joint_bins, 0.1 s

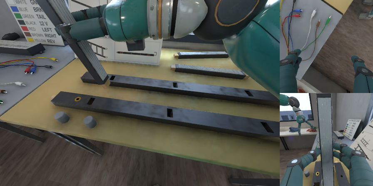R joints 26 30 -33 126 46 -34 82, 418 46 194, 48 87 -14, 88 -48 1, 27, tips 0 -21 144, 12 23 146, -12 23 146. L joints 46 101 -42 108 90 -68 31, 428 478 162, 21 6 -98, -97 -9 -21, 126, tips 0 75 145, 12 -74 147, -12 -74 147. Torso joints 471. Base. Head -15 48. Camera 184 -20 240, 65 -17 -74, -26 -97 0

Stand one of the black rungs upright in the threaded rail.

121 128 120 126 131 150 118 24 128 128 128 128 128 128 128 128 128 128 128 128 128 128 128 128 255 128 128 128 128 128 128 128 128 128 128 128 128 128 128 128
